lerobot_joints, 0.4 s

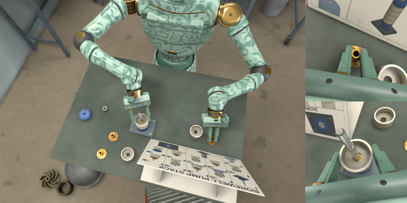R joints 104 31 -91 102 -146 68 38, 652 -50 916, 65 32 -70, 44 -90 0, 59. L joints 62 46 -50 109 54 -97 -90, 645 286 844, 70 15 -70, 21 -98 0, 16. Torso joints 198. Base. Camera 926 101 1821, -38 -12 -92, -24 97 -3
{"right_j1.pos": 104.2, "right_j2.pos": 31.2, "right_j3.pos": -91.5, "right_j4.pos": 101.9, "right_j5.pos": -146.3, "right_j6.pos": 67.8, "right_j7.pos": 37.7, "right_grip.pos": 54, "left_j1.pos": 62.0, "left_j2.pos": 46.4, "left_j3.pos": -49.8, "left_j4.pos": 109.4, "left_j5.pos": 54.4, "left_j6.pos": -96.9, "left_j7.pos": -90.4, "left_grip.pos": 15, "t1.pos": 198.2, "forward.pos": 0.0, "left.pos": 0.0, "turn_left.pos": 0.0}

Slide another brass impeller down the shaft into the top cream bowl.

{"right_j1.pos": 103.3, "right_j2.pos": 31.2, "right_j3.pos": -91.5, "right_j4.pos": 101.6, "right_j5.pos": -146.8, "right_j6.pos": 67.1, "right_j7.pos": 38.0, "right_grip.pos": 45, "left_j1.pos": 62.0, "left_j2.pos": 46.4, "left_j3.pos": -49.8, "left_j4.pos": 109.3, "left_j5.pos": 54.4, "left_j6.pos": -96.9, "left_j7.pos": -90.5, "left_grip.pos": 7, "t1.pos": 198.1, "forward.pos": 0.1, "left.pos": 0.1, "turn_left.pos": 0.0}
